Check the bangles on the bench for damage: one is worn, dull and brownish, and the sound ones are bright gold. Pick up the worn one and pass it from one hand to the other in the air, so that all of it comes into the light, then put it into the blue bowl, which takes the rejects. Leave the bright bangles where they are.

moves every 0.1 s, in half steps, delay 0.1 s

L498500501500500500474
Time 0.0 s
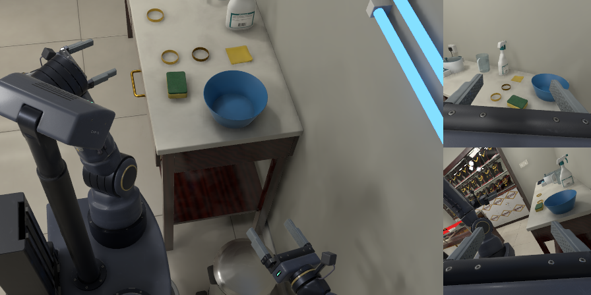C556 R556777385452507587581540542110e525731305 L445775507578507563562510422110e438715431

L503502503498500501500
R498500499 L512504511496498501500
R498498499 L525510526493494504500
L539516540488492508500
L554524555483490512500
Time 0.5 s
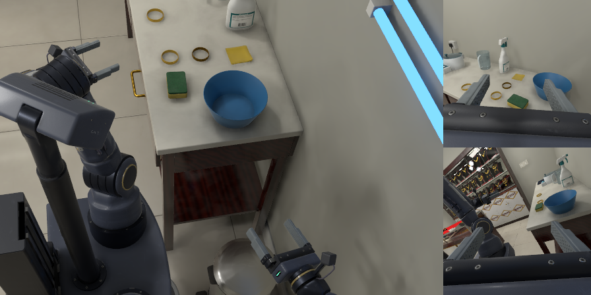C556 R556777384452507587581541542110e525731305 L450777512575513565564507424084e440715430

L565530570477488515500
L571534576476486516500
L574536578476486516500
L575540580476484518500
L575544580474484518500
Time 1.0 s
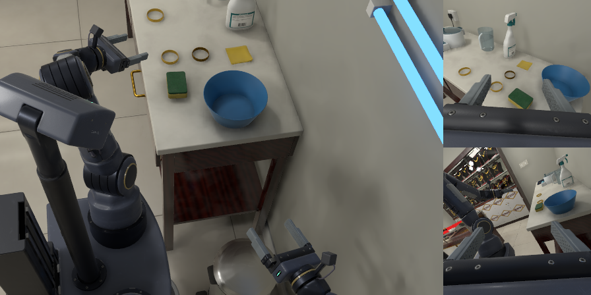C556 R556777384452507587581541542110e525731305 L469786532564537567572501431084e442715433

L571544575476484516500
L571546576476486516500
L570548577476486516500
L566548572476486516500
L563550569476486516500
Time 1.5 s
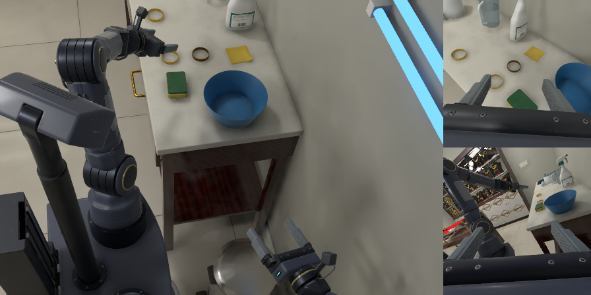C556 R556777385452507587581541542110e525731305 L487799551549560563580497440084e449717452

L560552567477486515500
L558558568477486515500
L556564567478486517500e593544580
L553572565476484518500e613556576
L550578560476484518500
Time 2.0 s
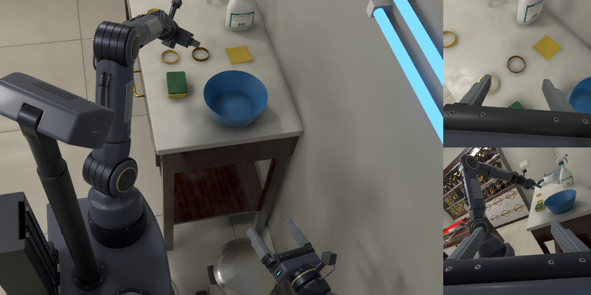C556 R556777385452507587581541542110e525731305 L503815569532579553587498451084e468727474

L538582555477486515500
L530576543481490512500
L518560530488492508500
L510542518
L502524508499498502500
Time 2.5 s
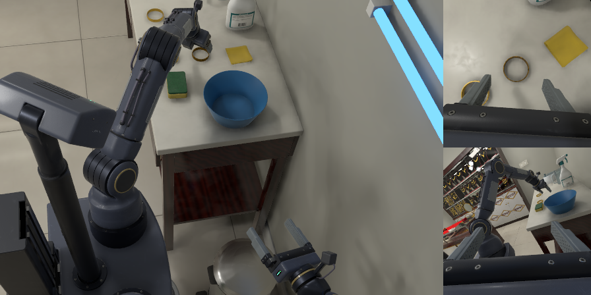C556 R556777385452507587581541542110e525731305 L510833580519588542591500459084e486744487

hold
hold
L498496499
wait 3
L497496497
L497494497
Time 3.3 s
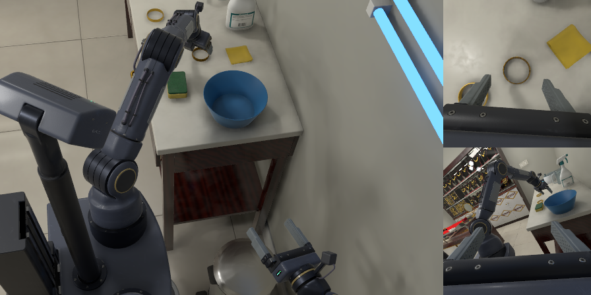C556 R556777385452507587581541542110e525731305 L510835580519589542591500459084e487746487

hold
hold
hold
L502516506
L505536515
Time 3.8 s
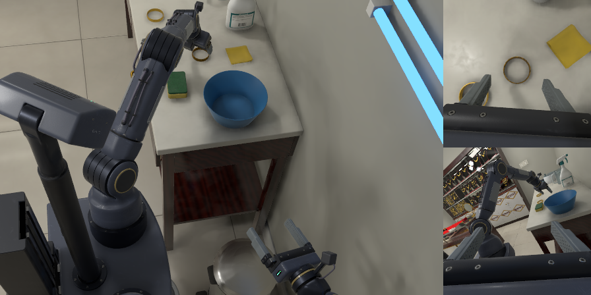C556 R556777385452507587581541542110e525731305 L510835581519589542591500459084e487746488

L510558524
L513564529
L509550522
L504526513
L503508503
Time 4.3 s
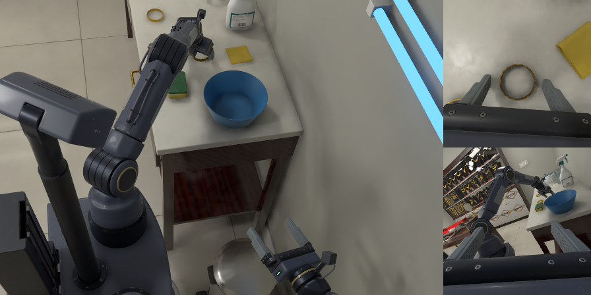C556 R556777385452507587581541542110e525731305 L513849587519589542591500459084e490758495

hold
hold
hold
L498498499502500499468
hold
hold
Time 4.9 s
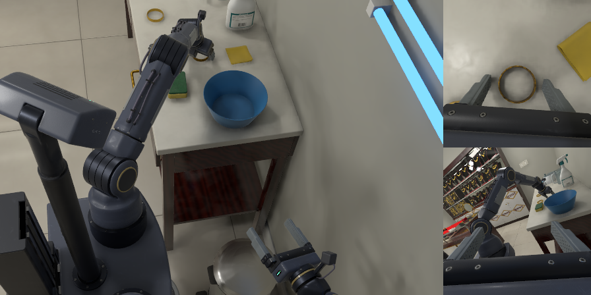C556 R556777385452507587581541542110e525731305 L513849587519588543591500459083e490758495

hold
hold
hold
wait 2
R494502508503500495460 L499492498
R489506524505502488460 L499484498
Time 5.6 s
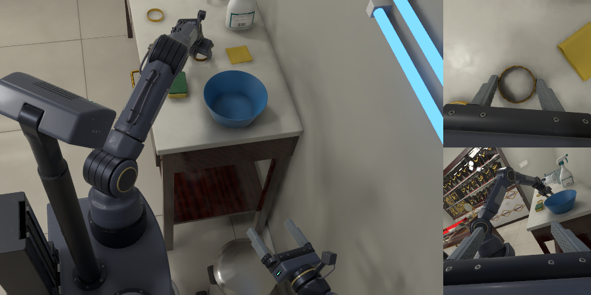C556 R556777385452507587581540542110e525731305 L513849587519588543591500459063e490758495

R481510548511502480460 L499472496500506500500
R476514566515502473500 L499460496500514500500
R474518579517502466460 L500450494501524502500
R471518584518504463460 L501444491502534501500
R473518582519504465466 L503440489502538501500
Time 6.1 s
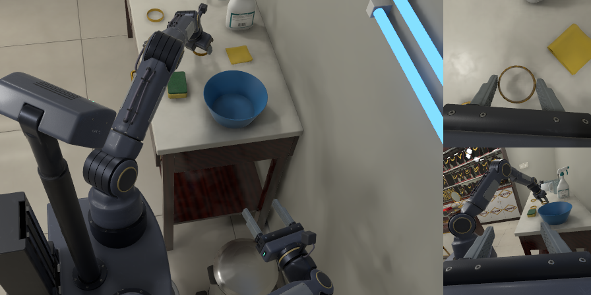C556 R550782403455508589589512544061e528731309 L513839586525588540584502445063e485752493

R471518582518504463500 L500438487502540501500
R471518582518504463500 L501440483502540501500
R469516585518506463500 L499440482502542501500
R471516584519506465500 L499442477502540501500
R471516584518504463500 L498444473502540501500
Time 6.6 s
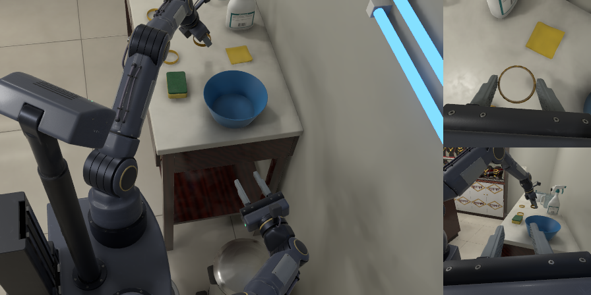C556 R543787426461506592589476539041e535735317 L514824582536588531558504419063e476746492

R471516584518504463500 L499444469503540503500
R473516582518504463500 L496448468503540503500
R473516583519504465500 L497450461502540501500
R472514586518504463500 L497450457502540501500
R471514584518504463500 L494454454501540502500
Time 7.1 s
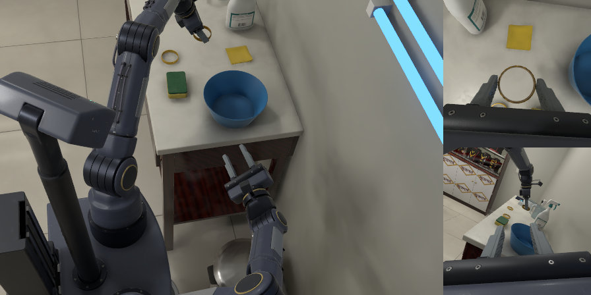C556 R535791448465503593576443531041e545744330 L513811574543588519525508404063e470740488

R471512584520506463500 L496458451501540502500
R473514583519506465500 L493464450502540501500
R471512584519504465500e513538578 L494466445503540503500
R471512584518504463500 L491470444503540503500
R470512587520504463500 L492472440501540502500
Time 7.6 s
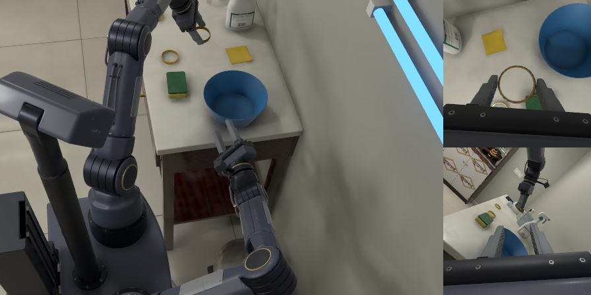C556 R528795471468498595554417517041e550754349 L512802560546589504489511401063e466734483

R471510584518504463500 L492478440501540502500
R472510586518506463500 L491480438503540503500
R473508583519506465500 L491484438503540503500
R471508584519504465500 L490486434502540501500
R473506583518504463500 L490490438501540502500
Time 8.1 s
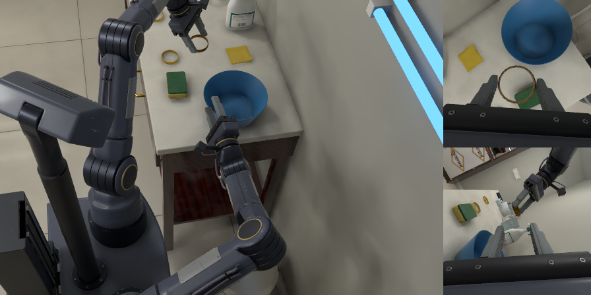C556 R520798494469493595525403500041e546764370 L510797545543590490454512412063e462729477

R473504583518504463500 L490492440501538502500
R473502582519504465500 L492494446501534502500
R473498575516504470500 L493496456502526501500
R480496558511504482500 L493498469502518501500
R486494542 L495496478501512502500
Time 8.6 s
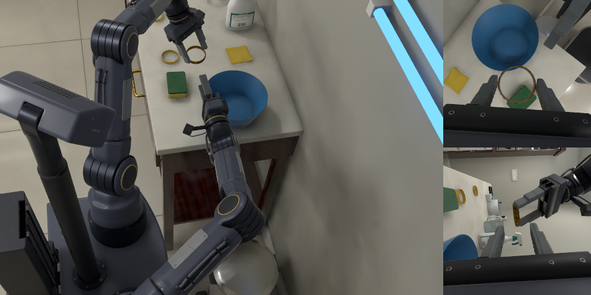C556 R513799515469488594497401486041e536773388 L509797533537591481432513428063e460725472

R494496521
L499498496
hold
hold
R499496498499500498500
hold
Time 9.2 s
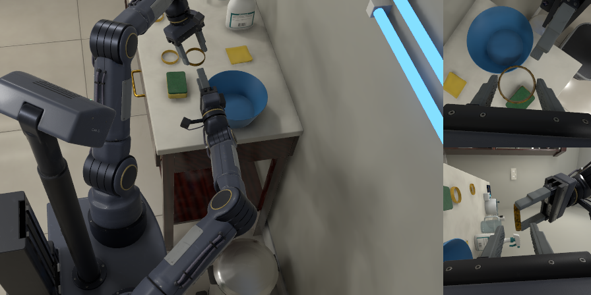C556 R513799518470487595497401486041e534774390 L508796532536591480430512430063e460725472

R495496504
R491494513
R486492529
R480490544
R480492544498500501500
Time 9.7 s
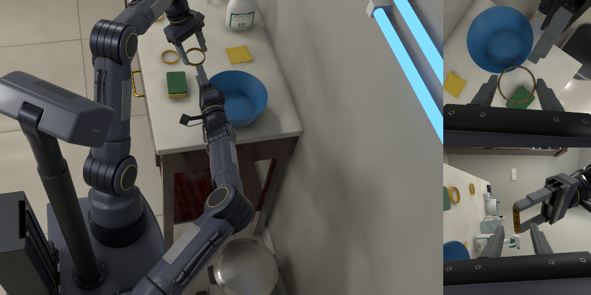C556 R511798522470488594496401486041e529776395 L509796532536591480430512429063e460725472

R489494526
R495496510
hold
hold
hold
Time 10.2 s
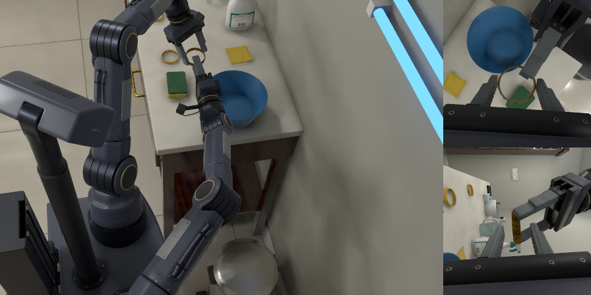C556 R509797528470489595497401487041e525778398 L509797532536591480430512429063e460725472

R499498498
R499498498500500500465
hold
hold
hold
hold
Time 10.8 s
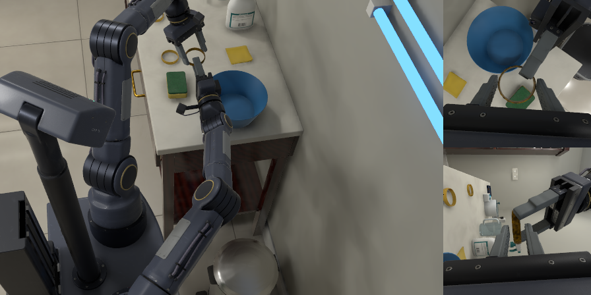C556 R509797528470489595497401487012e525778398 L508796532536591480430512429063e460725472

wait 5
R496496495
R496494493
hold
hold
hold
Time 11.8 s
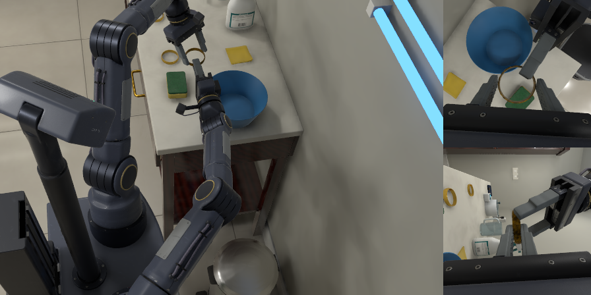C556 R509797528470489595497401488011e525777398 L508796532536591479430512430063e460725472

L499500498502500499524
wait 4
L499498498
hold
hold
L496492499
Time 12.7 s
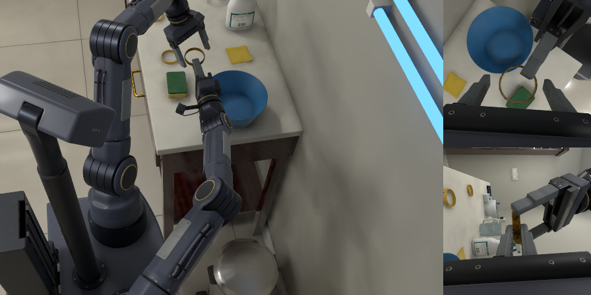C556 R509797528470489595497401487011e525777398 L509797532536591480430512430087e460725472

L490480501
R501500496500502500500 L482460501
R505500496497504503500 L469434501
R513502494492510509500 L456416494
R522504491486516517500 L449416482
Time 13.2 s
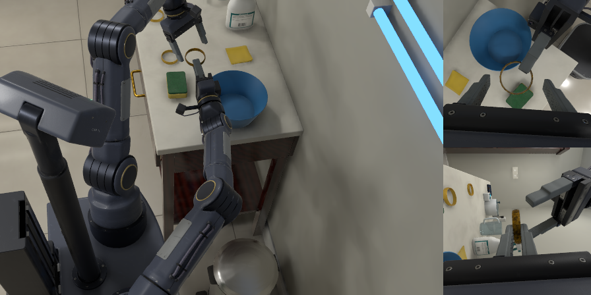C556 R510797528472490595498401489011e526776397 L504787533536591480430512430087e458724469

R532508488481520520500 L453430475
R534508488479522521500 L465454475
R534510488480524523500 L480476481
R534514488478526523500 L490490488
R534514488478524523500
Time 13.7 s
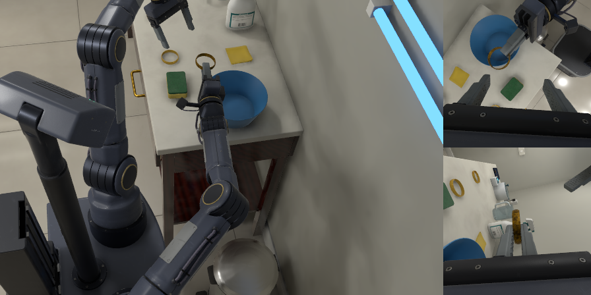C556 R518800525492503600517402505011e528770393 L495774528536591480430513430087e454721463

R534512488478524523500
R535514485476524524500e438442510
R533512486478524523500e427446514
R533512486478526523500e427458516
R535514485478526523500e434470516
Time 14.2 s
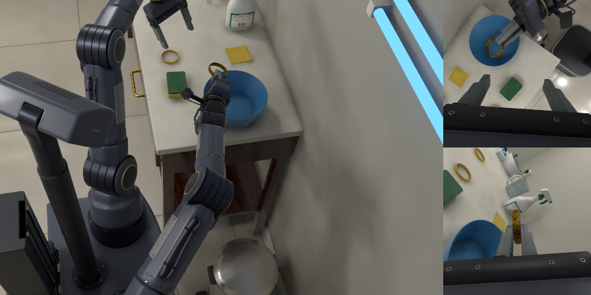C556 R527804522509524597540410518011e514756395 L495774528536591480430512430087e454721463

R533514486477526522500
R533514484477526522500
R530516482478526523500
R528520483480524523500
R526522484478524523500e505518509
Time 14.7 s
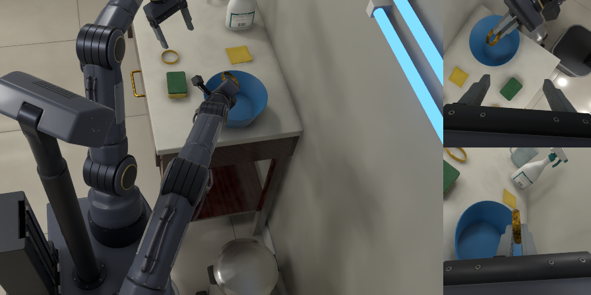C556 R536809519523546586562425524011e505754397 L495774528536591480430512430087e454721463

R526524484478524523500e517526509
R526526484478524523500e522534512
R523526485478524523500e524544516
R519528486477524522500e519554521 L497498497
R515530487479524521500e510564526
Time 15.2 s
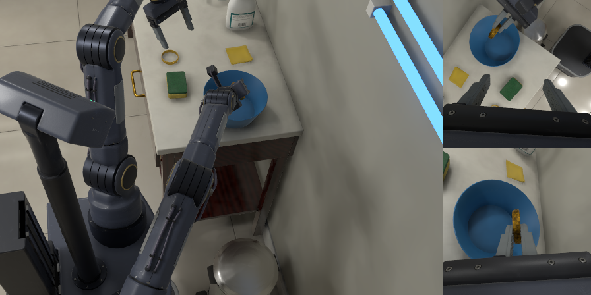C556 R542815516527566570580444522011e509760400 L495774528536591480430512430087e454721463

R509526489482520518500e502564527
R503520491487514512500e496556522
R500510494494508506500
hold
R497498497
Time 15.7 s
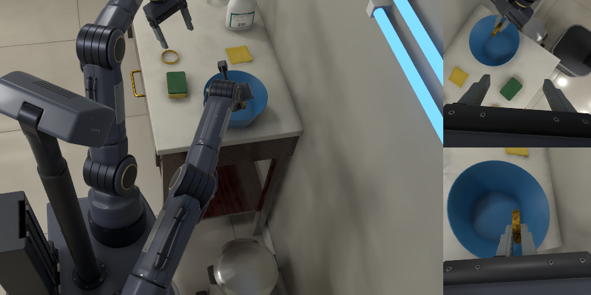C556 R545822514527578556589458515011e510773405 L495774528536591480430512430087e454721463

hold
hold
R503518503501500502500
R505542509
R504568507501502502500e506562513
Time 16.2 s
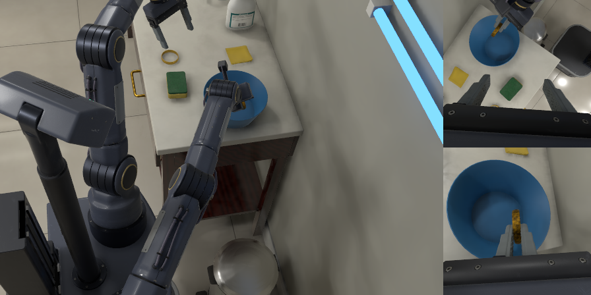C556 R545824515526579556590459515011e509779406 L495774528536591480430512430087e454721463

R503572503
R502556499
R497534497
R497512497
hold
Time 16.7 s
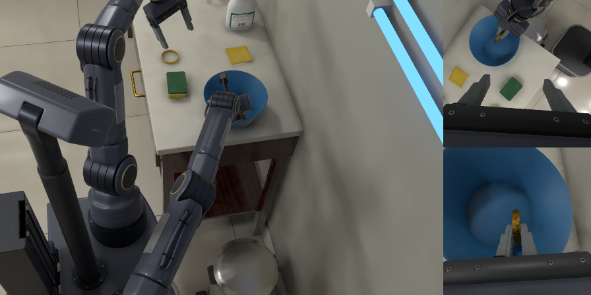C556 R546838516527578556590459515011e511786407 L495774528536591480430512430087e454721463

hold
hold
R496498495500500500521
hold
hold
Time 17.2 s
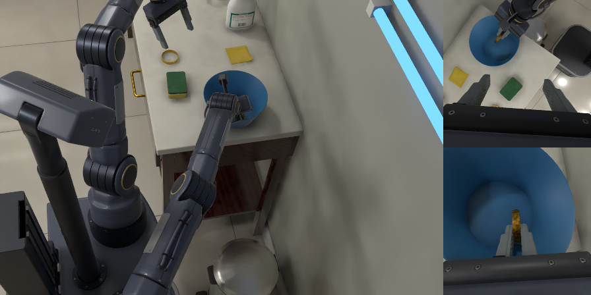C556 R546838516527578556590459515011e511786407 L495774528536591480430512430087e454721463

hold
hold
hold
R499496496
R498490494
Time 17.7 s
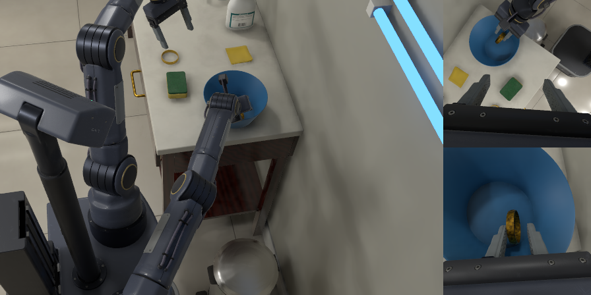C556 R546838516527578556590459514032e511786407 L495774528536591480430512430087e454721463

R495470491
R494442487
R492416480
R489400470
R485392459
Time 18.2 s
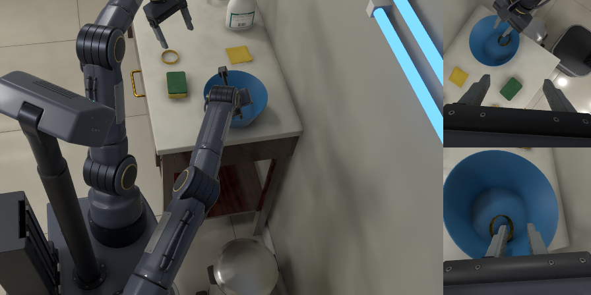C556 R545822513527578556590459514032e513771403 L495774528536591480430512430087e454721463

R481396445e508396445
R475410432e505392434
R472432421e503398426
R474456428e501422435
R482476447e499452456
